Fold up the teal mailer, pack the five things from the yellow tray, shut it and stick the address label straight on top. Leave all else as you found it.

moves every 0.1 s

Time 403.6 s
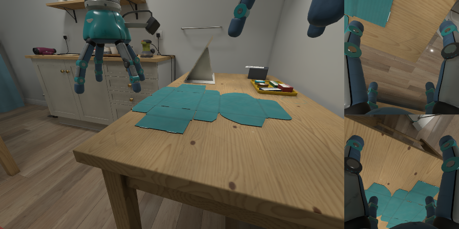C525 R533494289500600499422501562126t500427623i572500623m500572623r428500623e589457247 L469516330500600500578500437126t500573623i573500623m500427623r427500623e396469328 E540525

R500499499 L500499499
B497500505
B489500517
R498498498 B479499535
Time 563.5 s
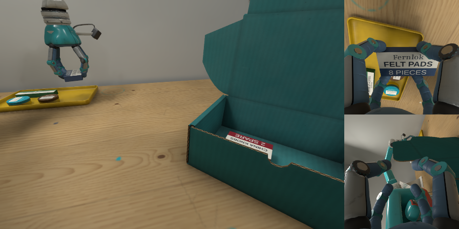C528 R590477290417511555465567435046t500470623i529500624m500530623r471500623e635484190 L426525363500600501593501464059t500538623i538500623m500465622r467500622e384447309 E532529

L548494474499522500500m501522493r519499494
L548494474499522500500e517493513
L549495473500522500500e521492515
L549494473500522499500e523493516
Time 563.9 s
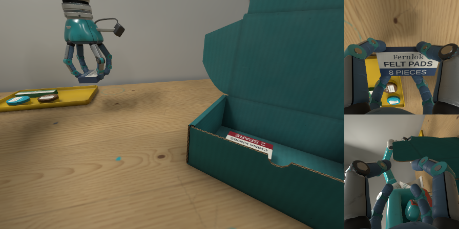C529 R590477290417511555465567435046t500470623i529500624m500530623r471500623e635484189 L447523352499600500577501436058t500537622i539500623m500466622r467500622e391444314 E532529

L548495473499521499500e526494517
L548495473500521500500i477499494m501522493r518499495
L548495473500522500500i477499494m502522493r518499495
L548494473500522500500i477499493m502522493r518499494
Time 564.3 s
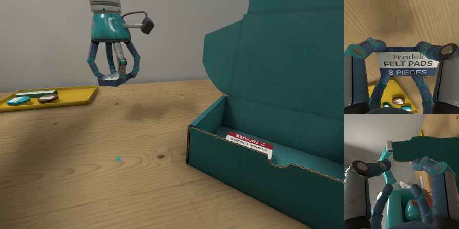C529 R590478290417511555465567435046t500470623i529500624m500530623r471500623e635484189 L468521341499600500553501415058t500537623i539500623m500466622r467500622e403442322 E532529

L548494473499521499500i477499494m502522493r519499494e540493515
L548495473500519499500i477499494m502522493r519499494
L548496473500516500500i477499494m502522493r519499494
L547496471500512500500i477499493m502522493r519499494
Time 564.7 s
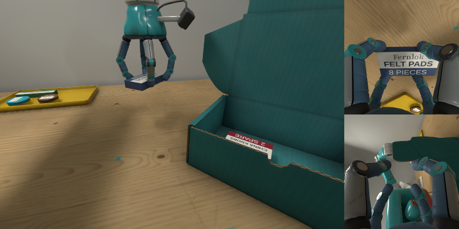C529 R590477290417511555465567435046t500470623i529500624m500530623r471500623e635484189 L489520330499600500526500404059t500538623i539500623m500466622r467500622e422439329 E532529

L546497471500508499500i477499493m502522493r519499494e550496505
L546498470i477499493m502522493r519499494
L547498470i477499494m502522493r520499494
L546498469499500500500i477499494m503522493r520499494
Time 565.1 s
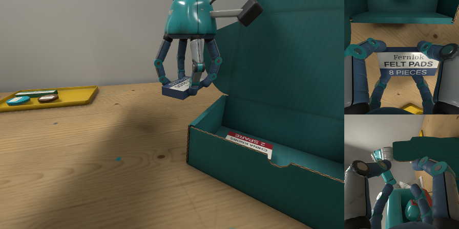C529 R590477290417511555465567435046t500470623i529500624m500530623r471500623e635484189 L509519318500600500520500402059t500539623i538500623m500466622r466500622e443438330 E532529

L546499469i477499493m503522492r520499493
L546499469i477499493m503522492r520499493e550500488
L546498470i477499493m503522492r520499493
L545498470i477499494m503522493r520499494
